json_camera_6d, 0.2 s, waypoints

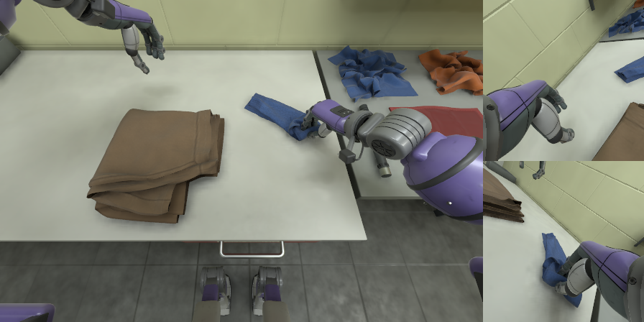R 190 -89 531, -13 23 97, -44 -89 15, 10, tips 15 32 125, 21 57 127, 4 57 126, -13 53 122. L -218 -244 455, 0 47 88, -35 83 -44, 43, tips 15 -18 124, 21 -76 125, 4 -76 125, -13 -76 121. Base. Head 0 62. Camera 1250, 0 -47 -88
{"right": {"position": [0.190, -0.089, 0.531], "rotation": [-0.890, 0.403, -0.213, -0.437, -0.887, 0.150], "gripper": 0.010, "thumb": [0.015, 0.032, 0.125], "index": [0.021, 0.057, 0.127], "middle": [0.004, 0.057, 0.126], "ring": [-0.013, 0.053, 0.122]}, "left": {"position": [-0.218, -0.244, 0.455], "rotation": [0.938, 0.308, -0.158, -0.346, 0.830, -0.438], "gripper": 0.043, "thumb": [0.015, -0.018, 0.124], "index": [0.021, -0.076, 0.125], "middle": [0.004, -0.076, 0.125], "ring": [-0.013, -0.076, 0.121]}, "base": [0.000, 0.000, 0.000], "head": [0.002, 1.083]}

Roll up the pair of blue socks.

{"right": {"position": [0.189, -0.089, 0.533], "rotation": [-0.890, 0.402, -0.215, -0.437, -0.886, 0.156], "gripper": 0.000, "thumb": [0.015, 0.034, 0.124], "index": [0.021, 0.054, 0.125], "middle": [0.004, 0.051, 0.125], "ring": [-0.013, 0.048, 0.122]}, "left": {"position": [-0.218, -0.244, 0.455], "rotation": [0.938, 0.307, -0.158, -0.346, 0.830, -0.438], "gripper": 0.043, "thumb": [0.015, -0.018, 0.124], "index": [0.021, -0.076, 0.125], "middle": [0.004, -0.076, 0.125], "ring": [-0.013, -0.076, 0.121]}, "base": [0.000, 0.000, 0.000], "head": [0.002, 1.082]}
